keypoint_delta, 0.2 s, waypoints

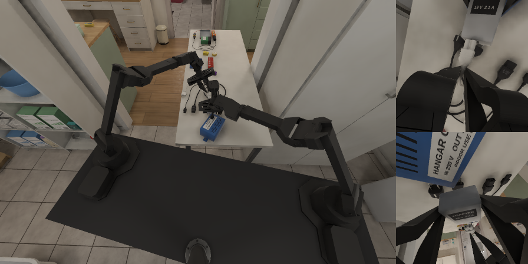R 69 591 549, -9 81 58, -99 -1 -14, 49. L 53 560 657, 42 90 -13, -91 40 -13, 7. Camera 694, 0 83 56, 100 0 0

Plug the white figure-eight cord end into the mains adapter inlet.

R501501494489493510499492509 L496499504509497496500500495
